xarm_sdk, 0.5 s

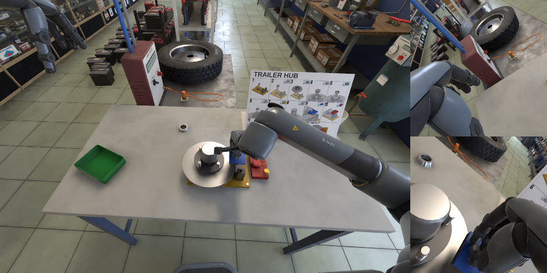R 483 -124 978, 1 0 -100, 100 -7 1, 5, tips 17 36 123, 25 60 125, 6 55 125, -14 43 57. L 530 296 1316, 0 0 -100, -100 0 0, 96, tips 17 13 122, 29 -106 123, 6 -107 125, -18 -107 121. Head -2 49. Camera 129 -3 1480, 66 -2 -75, -4 -100 0
right.set_servo_cartesian([483.1, -124.0, 977.6, 179.6, 0.1, 85.8])
right.set_gripper_position(46)
right.move_thumb(16.8, 35.6, 123.0)
right.move_index(24.7, 59.8, 124.6)
right.move_middle(5.6, 54.8, 124.5)
right.move_ring(-13.5, 42.7, 56.6)
left.set_servo_cartesian([530.0, 296.4, 1315.6, 179.9, 0.0, -90.0])
left.set_gripper_position(850)
left.move_thumb(16.9, 12.7, 121.9)
left.move_index(29.1, -106.0, 123.5)
left.move_middle(5.6, -106.9, 124.6)
left.move_ring(-18.0, -107.0, 121.0)
head.move(-2.1, 48.7)

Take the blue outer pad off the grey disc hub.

right.set_servo_cartesian([408.9, -184.5, 994.1, 179.6, 0.1, 85.8])
right.set_gripper_position(0)
right.move_thumb(18.1, 51.2, 117.4)
right.move_index(23.7, 50.3, 121.2)
right.move_middle(5.6, 48.4, 121.1)
right.move_ring(-13.4, 42.6, 56.7)
left.set_servo_cartesian([529.4, 296.1, 1316.1, 179.9, 0.0, -89.9])
